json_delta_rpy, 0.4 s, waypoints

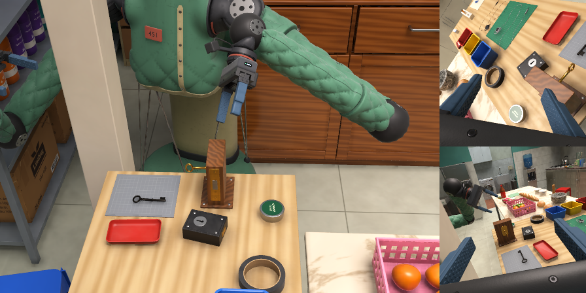R 740 -101 319, 2 100 -8, 100 -1 3, 110. L 629 367 236, 81 2 -58, -48 -55 -68, 83. Camera 1602 700 991, -72 -26 -64, -32 95 -3

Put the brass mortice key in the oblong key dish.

{"right": {"position": {"x": -0.5, "y": -0.7, "z": 0.4}, "rotation": {"roll": 0.1, "pitch": -0.1, "yaw": 0.0}}, "left": {"position": {"x": 21.3, "y": -78.1, "z": -60.1}, "rotation": {"roll": 16.7, "pitch": 16.7, "yaw": -5.1}, "grip": 0.69}}
